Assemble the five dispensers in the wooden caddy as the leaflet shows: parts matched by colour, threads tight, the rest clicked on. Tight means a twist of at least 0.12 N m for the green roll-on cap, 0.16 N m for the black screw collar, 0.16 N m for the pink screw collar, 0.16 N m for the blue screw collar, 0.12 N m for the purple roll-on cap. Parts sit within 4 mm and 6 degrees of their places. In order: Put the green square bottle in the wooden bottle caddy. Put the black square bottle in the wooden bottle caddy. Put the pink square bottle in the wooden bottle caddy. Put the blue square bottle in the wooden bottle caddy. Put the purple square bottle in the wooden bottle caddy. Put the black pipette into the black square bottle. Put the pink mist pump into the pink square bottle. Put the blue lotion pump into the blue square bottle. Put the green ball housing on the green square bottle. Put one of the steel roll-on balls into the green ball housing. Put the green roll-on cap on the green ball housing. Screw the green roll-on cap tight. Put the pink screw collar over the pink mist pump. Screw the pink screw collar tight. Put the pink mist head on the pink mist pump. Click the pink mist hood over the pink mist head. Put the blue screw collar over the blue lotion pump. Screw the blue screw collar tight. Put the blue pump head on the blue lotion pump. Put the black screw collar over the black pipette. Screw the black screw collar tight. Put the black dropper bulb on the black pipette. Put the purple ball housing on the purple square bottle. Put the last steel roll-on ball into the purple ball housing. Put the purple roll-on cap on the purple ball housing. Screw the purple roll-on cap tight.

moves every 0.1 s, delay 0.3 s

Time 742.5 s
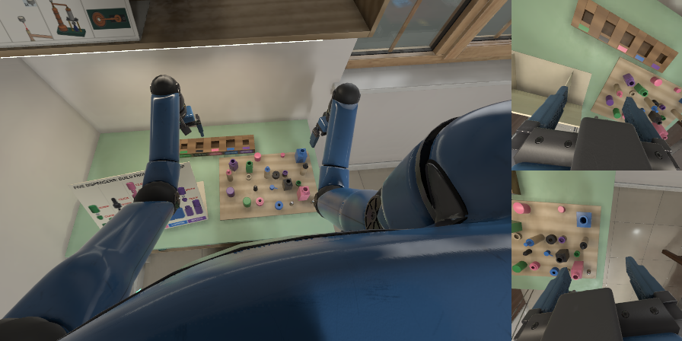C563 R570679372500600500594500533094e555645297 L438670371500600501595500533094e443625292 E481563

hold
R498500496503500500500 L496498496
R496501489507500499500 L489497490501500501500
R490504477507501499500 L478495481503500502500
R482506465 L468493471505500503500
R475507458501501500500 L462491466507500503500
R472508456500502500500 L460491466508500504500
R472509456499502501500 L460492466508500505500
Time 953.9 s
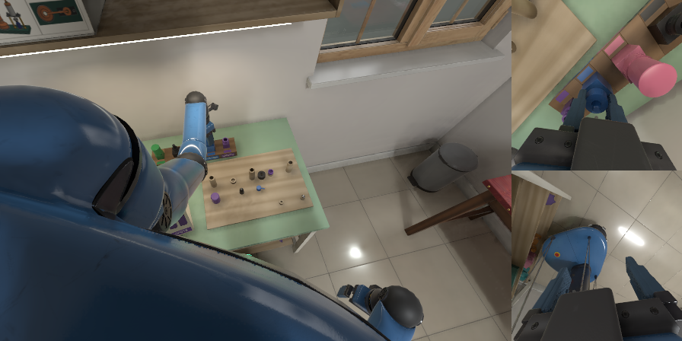C560 R578694246500600500582500442094e529643183 L447700407500600500434500575035e455632328 E530559

L500501500500552499500
L500501500500553499500
L500501500500553500500
L500501500500552500500
L500501500500552499500
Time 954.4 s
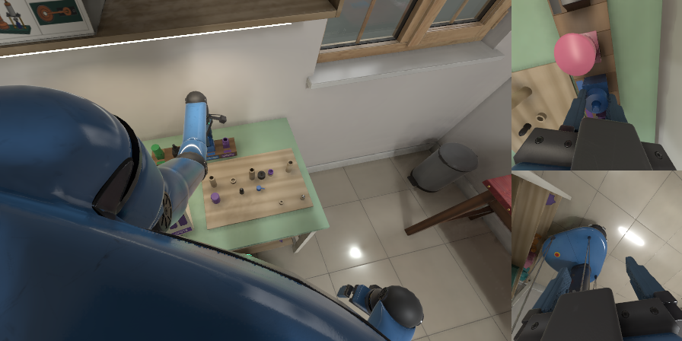C560 R578694246500600500582500443094e529643183 L447700407500600500529500596035e455632329 E530559

L500501499500553499500
L500501499500553500500
L500501499500552500500
L500501499499552500500
L500501499499553500500
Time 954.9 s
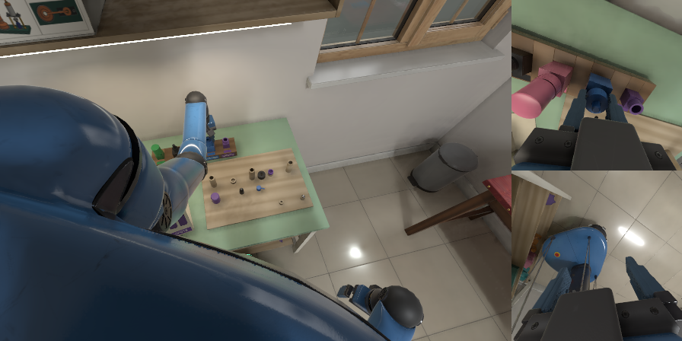C560 R578694246500600500582500443094e529643183 L447700407500600500599500516035e455632328 E530559

L500501499499553499500
L500501499499552499500
L500501499499552500500
L500501499500552500500
L500501499500552500500
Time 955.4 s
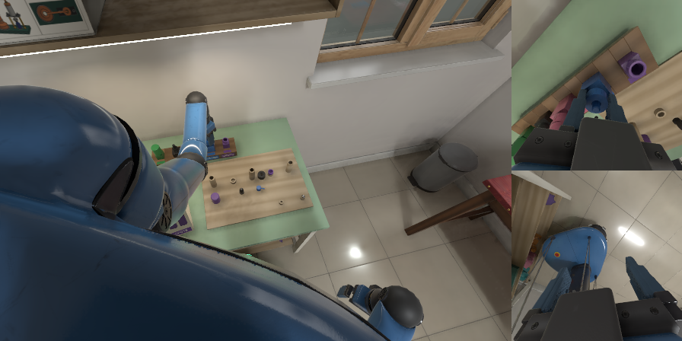C560 R578694246500600500582500443094e529643183 L447701407500600500573501432035e455632328 E530559

L499501499499553500500
L499501499499553500500
L499501499499552500500
L499501499499552500500
L499501499499552500500
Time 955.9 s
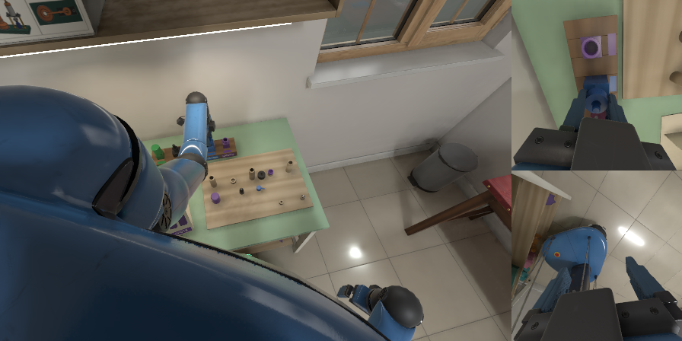C560 R578694246500600500582500443094e529643183 L447701407499600501482501402035e456632328 E530559

L499501499499548500514
L499501499499530500509
L499501499499511500500
hold
hold
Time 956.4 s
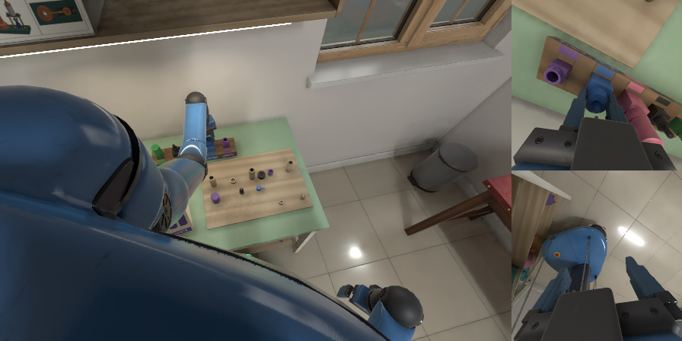C560 R578694246500600500582500443094e529643183 L447701407500600501406500465035e455632328 E530559

hold
hold
hold
hold
L500500500500478500500
L500500500500457501500
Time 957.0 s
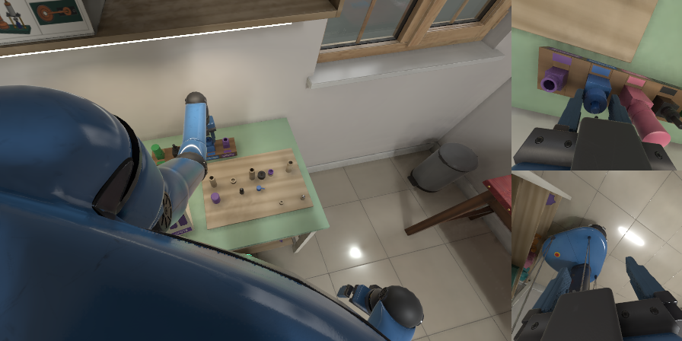C560 R578694246500600500582500442094e529643183 L447701407500600500405500469044e455632328 E530559

L500500500500450501500
L500499500500449500500
L500499500500449500500
L500500500500449501500
L500500500500449501500
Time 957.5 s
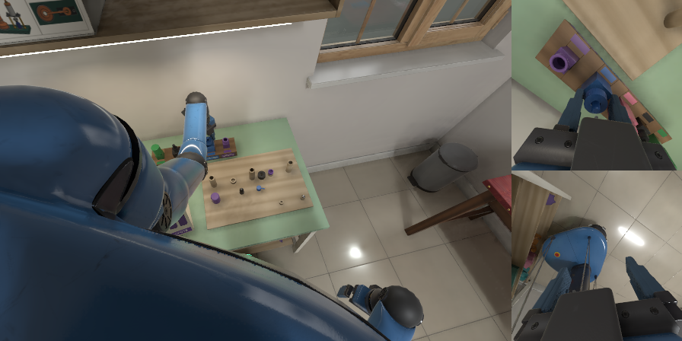C560 R578694246500600500582500443094e529643183 L447701407500600500440500420044e456632328 E530559

L500500500500450500500
L500500500500450500500
L500499500500449500500
L500499500500449500500
L500500499499449500500
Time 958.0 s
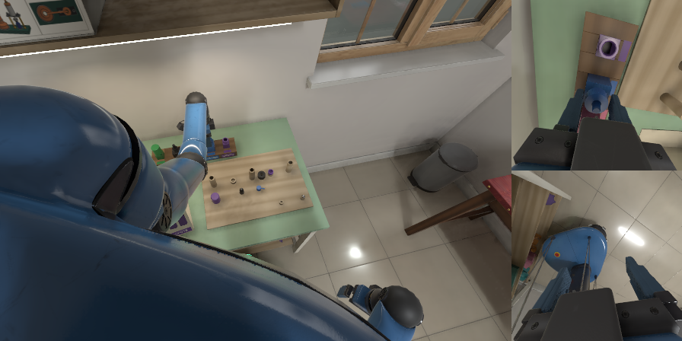C560 R578694246500600500582500442094e529643183 L447701407500600500533500406044e455632328 E530559

L500500499499449500500
L500500500500450501500
L500500500500450501500
L501500500500449500500
L500499500500449500500
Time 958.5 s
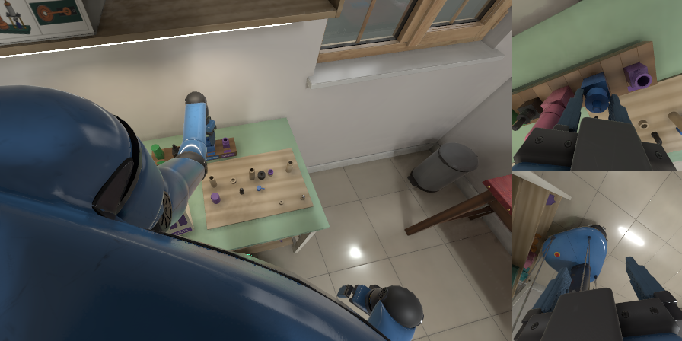C560 R578694246500600500582500443094e529643183 L447701407500600500599500484044e455632329 E530559

L500499500500449500500
L500500500500449500500
L500500500500450500500
L500500500500450500500
L500500500500449501500
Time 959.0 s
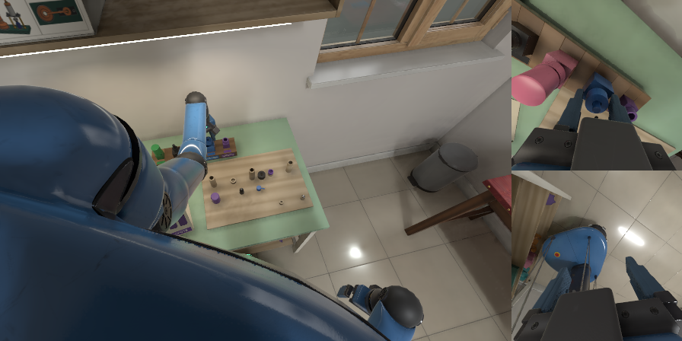C560 R578694246500600500582500442094e529643183 L447701407500600500575500566044e455632328 E530559

L500500500500449501500
L500499500500449500500
L500499499500449500500
L500500499500449500500
L500500500500450500500
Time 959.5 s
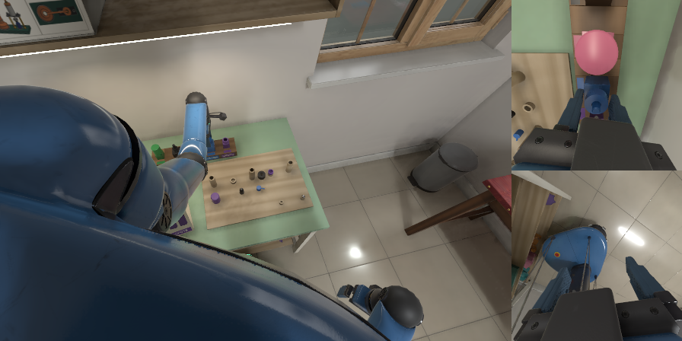C560 R578694246500600500582500442094e529643183 L447701407500600500487500599044e455632328 E530559

L500499501500450500500
L500499500500450500500
L500500500500453501486
L500500500500471501500
L500500500500490500500
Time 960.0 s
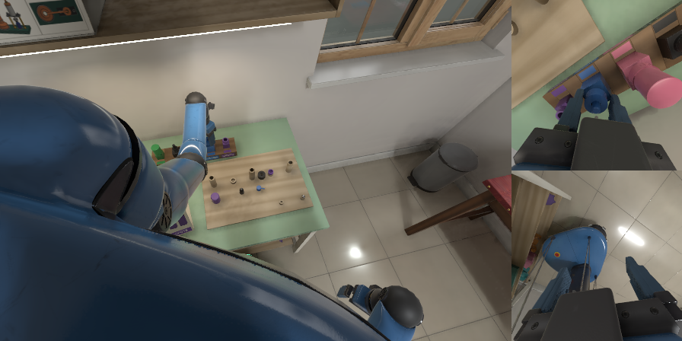C560 R578694246500600500582500443094e529643183 L447701407500600501411500545044e455632328 E530559

hold
hold
L500499500500500500500
hold
L500499500500500500492
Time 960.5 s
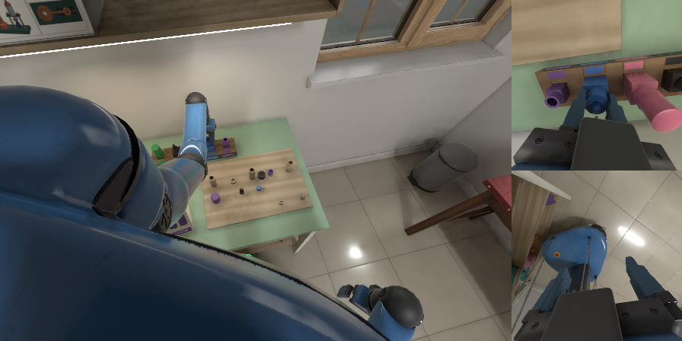C560 R578694246500600500582500443094e529643183 L447701407500600500401500511036e455632328 E530559

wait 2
L500500500500522500500
L500500500500543500500
L500500500500550500500
L500499500500551499500
L500499500500551499500
L500500499500550499500
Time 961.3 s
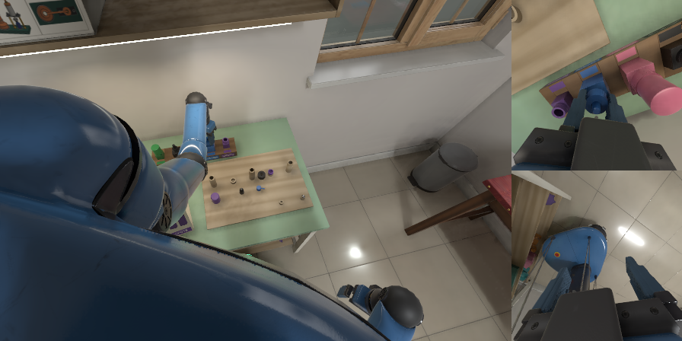C560 R578694246500600500582500443094e529643183 L447701407500600500414500550035e455632328 E530559

L501500499500551500500
L501500499500551500500
L500500499500551499500
L500499499499551499500
L500499499499551500500
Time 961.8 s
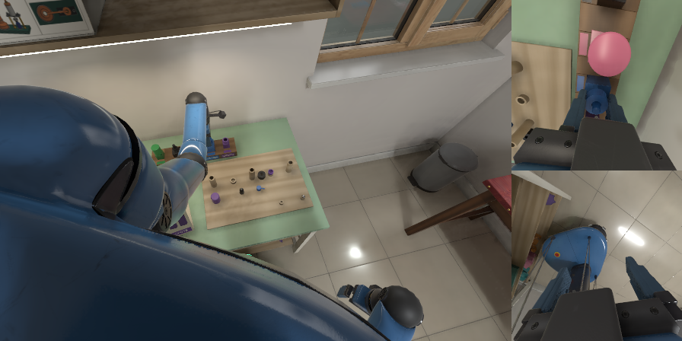C560 R578694246500600500582500443094e529643183 L447701407500600501494499600035e456632328 E530559

L500500499500551500500
L500500499500551500500
L500499499499551500500
L500499499499550500500
L500499499499551500500
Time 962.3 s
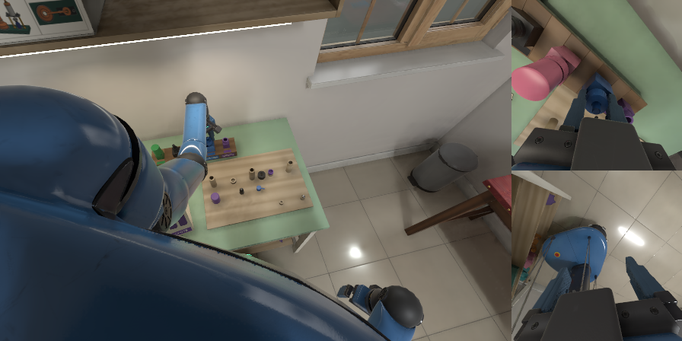C560 R578694246500600500582500442094e529643183 L447701407500600501579499561035e455632328 E530559

L500500499500551500500
L500500500500551499500
L500499500500551499500
L500499500500551500500
L500499499500551500500
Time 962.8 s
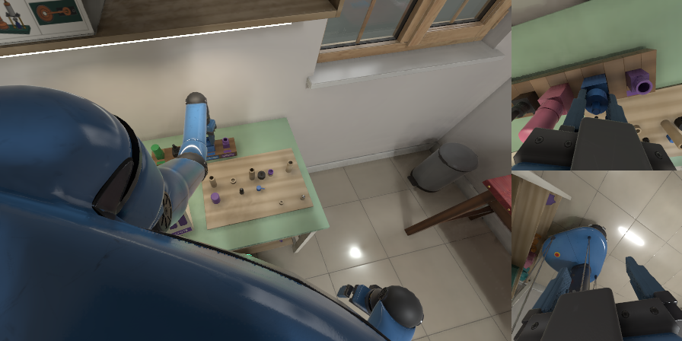C560 R578694246500600500582500442094e529643183 L447701407500600500595500469035e456632328 E530559

L500500499500551500500
L500500499500550500500
L500499500500551500500
L500499500500551500500
L500499500500550500500
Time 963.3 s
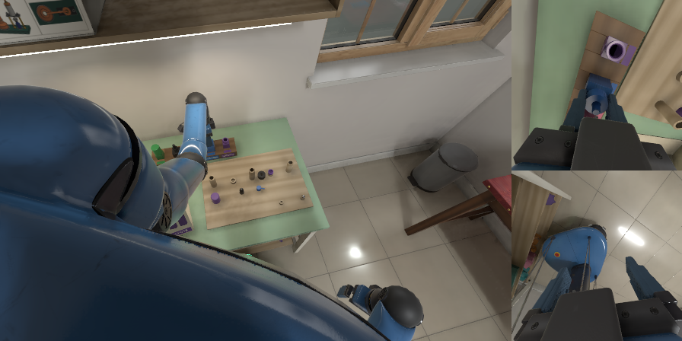C560 R578694246500600500582500442094e529643183 L447701407500600500527500404035e455632328 E530559

L500500499500551500500
L500500499500551500500
L500499500500550499500
L500499500500547499514
L499499499500529500509
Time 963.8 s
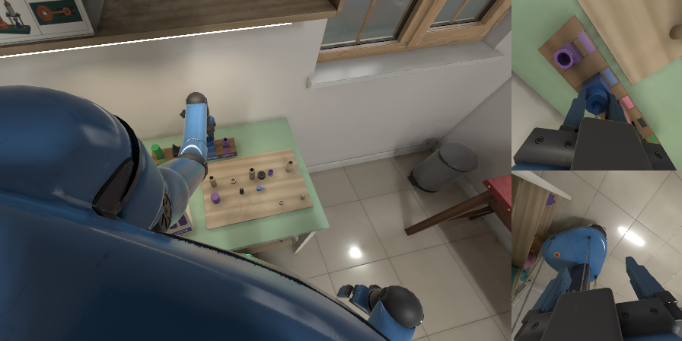C560 R578694246500600500582500442094e529643183 L447702407499600500435500424035e456632328 E530559

L500499499500511500500
hold
L500500500
hold
hold
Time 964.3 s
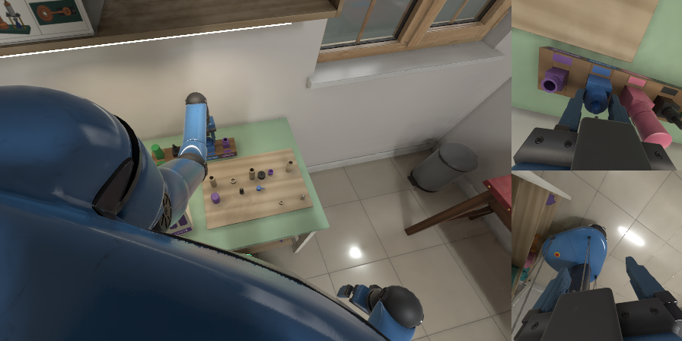C560 R578694246500600500582500443094e529643183 L447701407500600500405500470044e455632328 E530559

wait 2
L500499500500478500500
L500499500500456500500
L500500500500450501500
L500500500499450501500
L500500500499449500500
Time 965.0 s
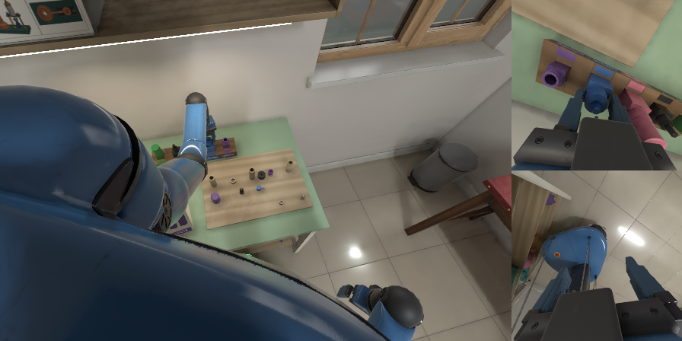C560 R578694246500600500582500442094e529643183 L447701407500600500414500448044e455632328 E530559

L500500500500449500500
L500500499500449501500
L500499499500449501500
L500499500500449500500
L500500500500449500500
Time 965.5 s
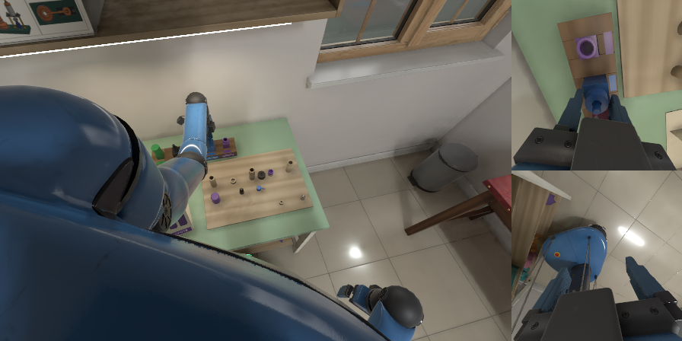C560 R578694246500600500582500442094e529643183 L447702407500600500505500400044e456632329 E530559

L500500500500450500500
L500500500500450500500
L500499500500449500500
L500499500500449500500
L500500500499449500500
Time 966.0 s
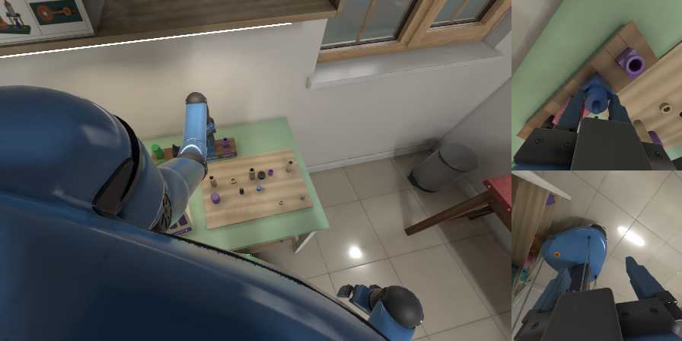C560 R578694246500600500582500443094e529643183 L447701407500600500580500440044e455632328 E530559

L500500500499449500500
L500500500500449501500
L500500499500449501500
L500499499500449500500
L500499500500449500500
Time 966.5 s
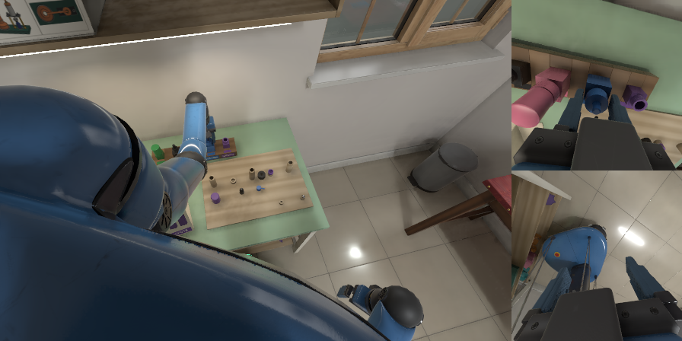C560 R578694246500600500582500443094e529643183 L447701407500600500595500532044e455632329 E530559

L500500500500450500500
L500500500500450500500
L500500500500449501500
L500500500500449501500
L500500500500449500500
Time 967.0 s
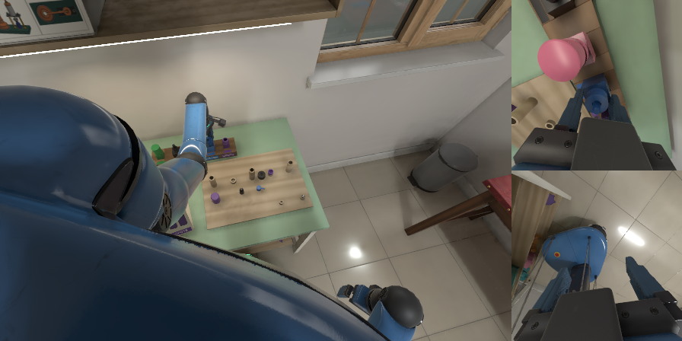C560 R578694246500600500582500443094e529643183 L447701407501600500517500599044e455632328 E530559

L500499500500449500500
L500499500500449500500
L500500500500449500500
L500500500500450500500
L500500500500454501486
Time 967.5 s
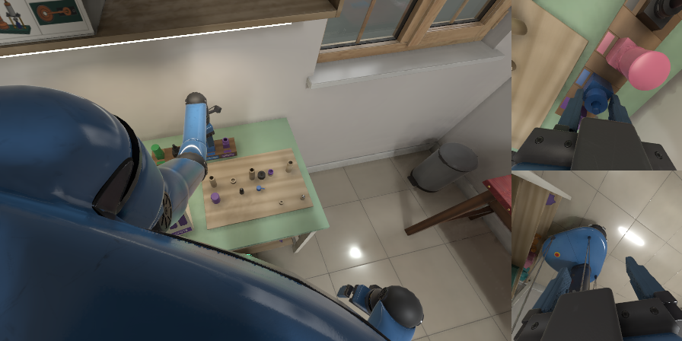C560 R578694246500600500582500443094e529643183 L447701407500600500427500569044e455632328 E530559

L500500500500471501500
L500500500500489500500
hold
hold
hold
